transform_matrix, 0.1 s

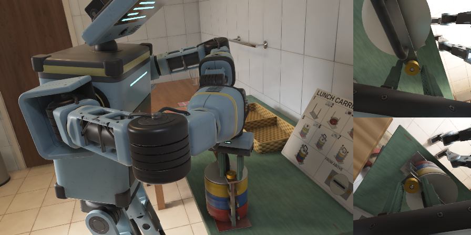R 377 -158 1043, -2 -1 -100, -96 27 2, 36. L 332 -10 1047, 1 1 -100, -96 27 -1, 37. Base. Camera 397 -837 1482, -21 91 -36, 98 18 -11
right matrix: -0.268 -0.963 -0.018 0.377 -0.963 0.268 -0.005 -0.158 0.010 0.016 -1.000 1.043; gripper: 0.036
left matrix: -0.271 -0.962 0.012 0.332 -0.962 0.271 0.007 -0.010 -0.010 -0.010 -1.000 1.047; gripper: 0.037
base: 0.000 0.000 0.000

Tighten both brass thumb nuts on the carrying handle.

right matrix: 0.207 -0.978 -0.018 0.377 -0.978 -0.207 -0.005 -0.158 0.002 0.019 -1.000 1.044
left matrix: 0.204 -0.979 0.013 0.332 -0.979 -0.204 0.004 -0.011 -0.001 -0.013 -1.000 1.047
